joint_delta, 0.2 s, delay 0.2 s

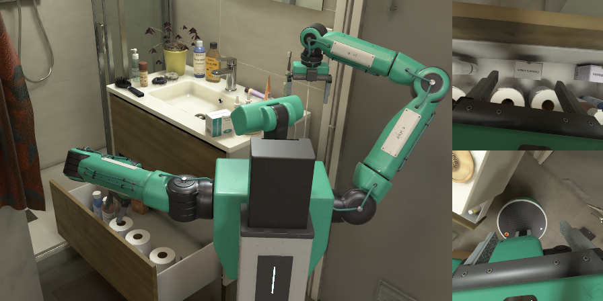R joints 159 32 -110 101 -31 102 -116, 368 -128 817, 0 0 -100, 0 -100 0, 110. L joints 92 65 -122 86 80 -82 153, 507 590 232, -27 34 -90, 78 63 0, 100. Torso joints 340. Camera -1128 129 1424, 88 0 -48, 2 -100 3

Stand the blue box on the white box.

R500500500501500500500500 L432456495417503523511500
